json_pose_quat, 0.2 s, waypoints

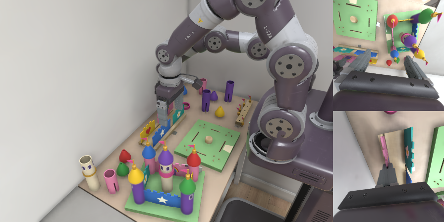R 597 -85 92, 1 0 -100, -100 0 -1, 3. L 391 201 306, 0 0 -100, 0 100 0, 94. Base. Camera 62 745 784, 44 -68 -59, -85 -52 -3
{"right": {"position": [0.597, -0.085, 0.092], "rotation": [0.003, -0.707, 0.707, -0.006], "gripper": 0.003}, "left": {"position": [0.391, 0.201, 0.306], "rotation": [0.001, 0.000, -1.000, 0.000], "gripper": 0.094}, "base": [0.000, 0.000, 0.000]}

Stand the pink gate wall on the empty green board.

{"right": {"position": [0.580, -0.078, 0.161], "rotation": [0.002, -0.707, 0.707, -0.005], "gripper": 0.000}, "left": {"rotation": [0.000, 0.000, -1.000, 0.000]}, "base": [0.000, 0.000, 0.001]}
